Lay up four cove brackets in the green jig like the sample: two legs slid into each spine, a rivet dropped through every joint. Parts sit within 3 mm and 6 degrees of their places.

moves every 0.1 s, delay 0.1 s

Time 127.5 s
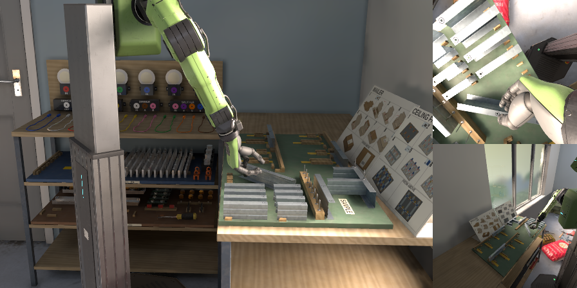C516 R532628605586543528458590489014t515532624i523562625m507561625r490540566e477528561

R498488502494505498500
R500491501496504498500
R501494501498502499500
hold
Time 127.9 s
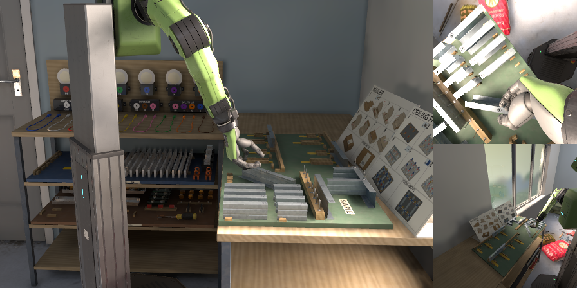C516 R532623606588544517459590484014t515532624i523562625m507561625r490540566e480526561

hold
R501500500502503500500t500497500i500502500m500503500
R502499501505507499500t500490500i500510500m500510500
R504498502507511499500
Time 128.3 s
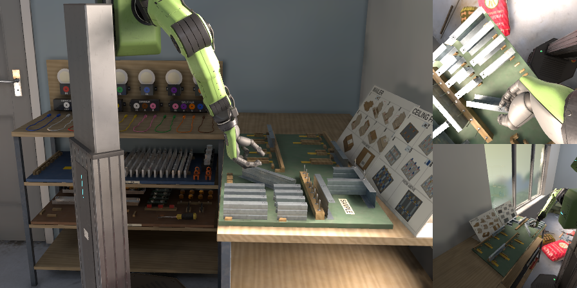C516 R532623606589543515459590486015t515532624i523562625m507562625r490540566e481525561

R504498503510514499500
R505498504511515499500
R506498504512515499500
R505499504512515500500
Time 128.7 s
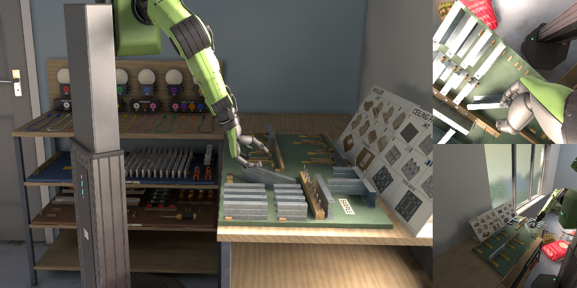C516 R534622606591541503459591506033t514523624i523571625m507571625r490540566e480527561

R505499504512515500500
R505499505513514500500
R505500506513514500500
R505500506513514501500
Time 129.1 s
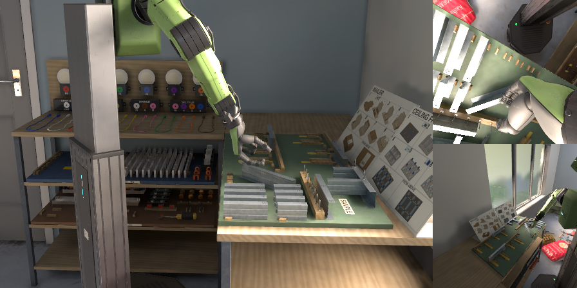C516 R536621608591541490464588531034t514523624i523572625m507571625r490540566e480528562

R505500507513513502500
R505501508514513502500
R505502508514513502500
R504501508515512503500
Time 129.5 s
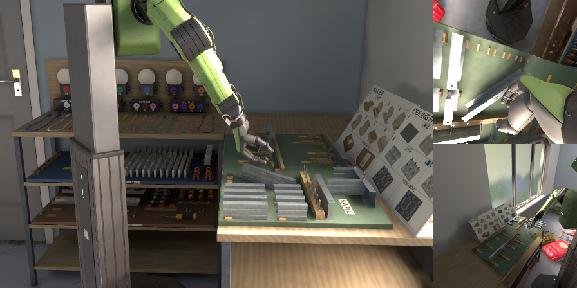C516 R538622609588545482470580552034t514523624i523572625m507571625r490540566e481529562

R503501508515512503500
R503502508514512503500
R503502508515511503500
R504502509515511503500
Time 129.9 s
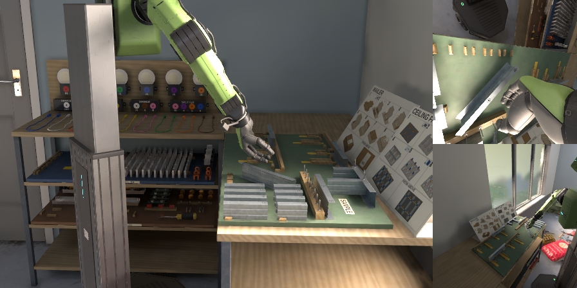C516 R540623613581554476480563575034t514523624i523572625m507571625r490540566e480530562

R504502509515511504500
R503503510515511504500
R504503510515511504500
R503502509515511504500
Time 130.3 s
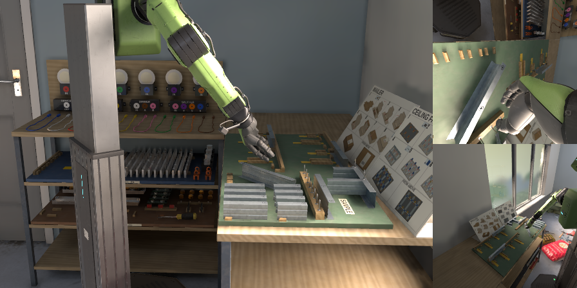C516 R541624617574563476492543590034t514523624i523572625m507571625r490540566e479533563

R503502509515511504500
R503502509515511504500
R503502509515511505500
R503502509515511505500
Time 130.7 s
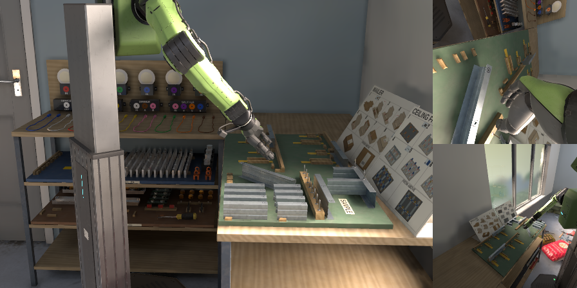C516 R542625621566573480506521597034t514523624i523572625m507571625r490540566e476537563

R503502510515511505500
R503501510515511505500
R503501510515511505500
R503501510515511505500
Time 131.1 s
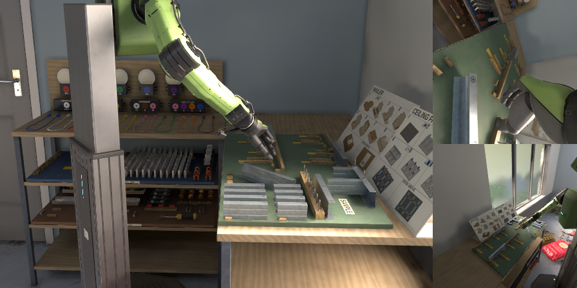C516 R543626625557581487522500598034t514523624i523572625m507571625r490540566e473542565

R503501510515510505500
R504501510515510505500
R503501510514510505500
R502500508511508505500
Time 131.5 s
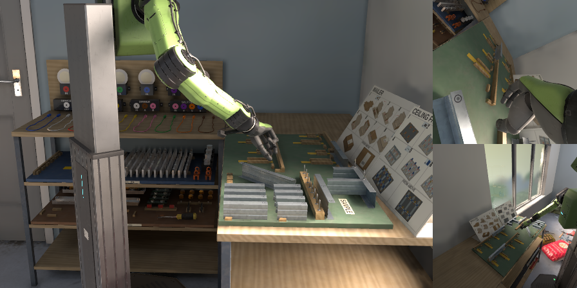C516 R544627630549587498537481591034t514523624i523572625m507571625r490540566e470548567

R502500506508505503500
R501500503504503501500
R500500501502501501500
hold
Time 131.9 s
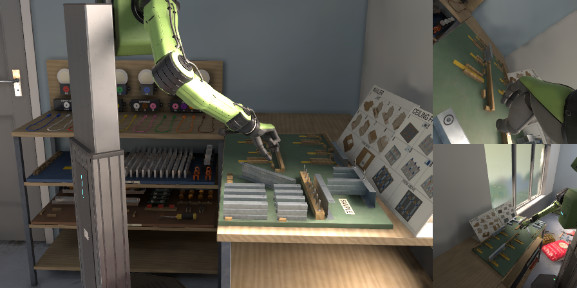C516 R545627633545589505546472584034t514523624i523572625m507571625r490540566e468551568

R500500500
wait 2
B500500495
B500500481
B500500463
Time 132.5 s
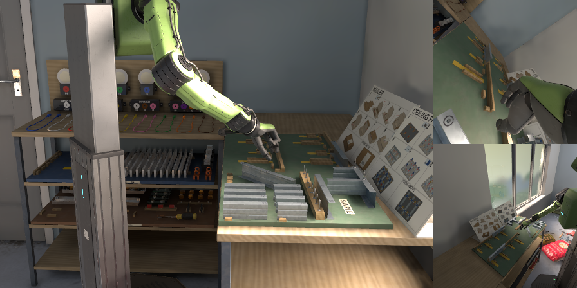C516 R545627632545589506547471584034t514523624i523572625m507571625r490540566e468551568

R500500499 B500500450
B500500447
B500500456
R500500501 B500500473
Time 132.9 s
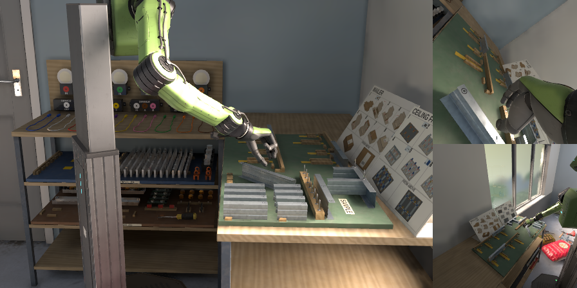C516 R539627615545589500557471577034t514523624i523572625m507571625r490540566e455551562

hold
hold
hold
hold
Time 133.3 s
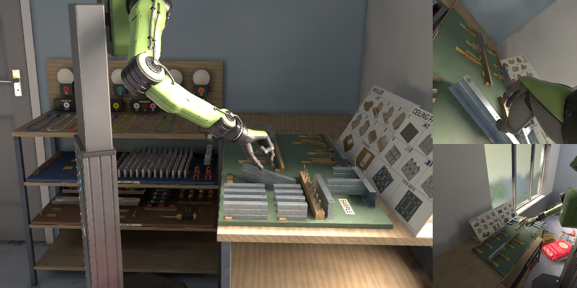C516 R537627610545589497561471574034t514523624i523572625m507571625r490540566e449551560

hold
hold
hold
hold
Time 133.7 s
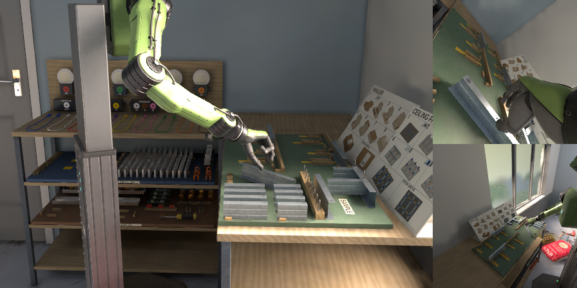C516 R537627610545589498561471574034t514523624i523572625m507571625r490540566e450551561

hold
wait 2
R501504500500500498500
R502509501499501496500
R501516502499501495500
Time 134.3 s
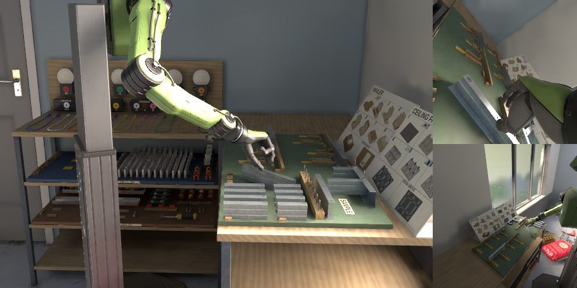C516 R537628610546589497560471574034t514523624i523572625m507571625r490540566e449552561

R499520501498501494500
R499519501498501495500
R499514501499501497500
R500507501499500498500
